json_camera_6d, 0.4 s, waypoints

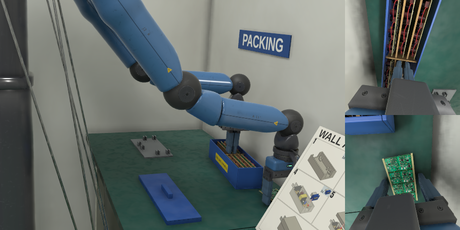R 308 238 1172, -5 97 23, 94 -3 33, 78. L 202 118 1404, -8 97 23, -98 -3 -21, 8. Base. Camera 511, 5 -97 -24
{"right": {"position": [0.308, 0.238, 1.172], "rotation": [-0.329, -0.239, 0.914, 0.943, -0.028, 0.332], "gripper": 0.078}, "left": {"position": [0.202, 0.118, 1.404], "rotation": [0.199, 0.239, -0.950, -0.977, -0.031, -0.212], "gripper": 0.008}, "base": [0.000, 0.000, 0.000]}

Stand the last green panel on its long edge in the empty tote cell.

{"right": {"position": [0.308, 0.238, 1.172], "rotation": [-0.329, -0.239, 0.914, 0.943, -0.028, 0.332], "gripper": 0.056}, "left": {"position": [0.202, 0.118, 1.405], "rotation": [0.199, 0.241, -0.950, -0.977, -0.030, -0.212], "gripper": 0.016}, "base": [0.000, 0.000, 0.000]}
